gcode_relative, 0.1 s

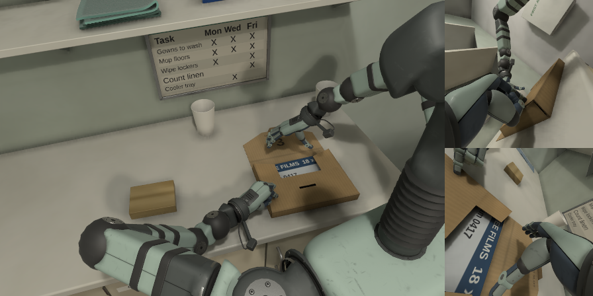R 527 -137 52, 2 2 -100, 52 85 2, 81, tips 13 -29 93, 17 100 97, 3 101 99, -11 101 96. L 389 -6 36, 21 -73 -65, -17 63 -76, 0, tips 18 -37 67, 14 -40 105, 5 -36 62, -8 -33 55. Base. Camera -82 313 737, 69 -26 -67, -41 -91 -7

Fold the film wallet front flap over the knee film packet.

T1 G91 G1 X9.2 Y-2.0 Z0.4 A0.0 B0.3 C-3.6 S80.6
T1 M100 (thumb) 0.4 5.9 4.4
